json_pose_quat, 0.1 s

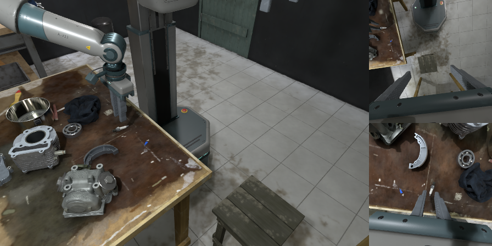R 317 -457 79, -9 -5 -99, -99 -5 9, 26. L 616 -73 455, 0 0 -100, 0 100 0, 128. Camera 968 -717 633, -56 49 -67, 65 76 1
{"right": {"position": [0.317, -0.457, 0.079], "rotation": [0.049, 0.725, -0.687, -0.014], "gripper": 0.026}, "left": {"position": [0.616, -0.073, 0.455], "rotation": [0.001, 0.000, -1.000, -0.001], "gripper": 0.128}}

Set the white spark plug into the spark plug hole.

{"right": {"position": [0.311, -0.440, 0.070], "rotation": [0.029, 0.684, -0.728, 0.017]}, "left": {"rotation": [0.001, 0.000, -1.000, 0.000]}}
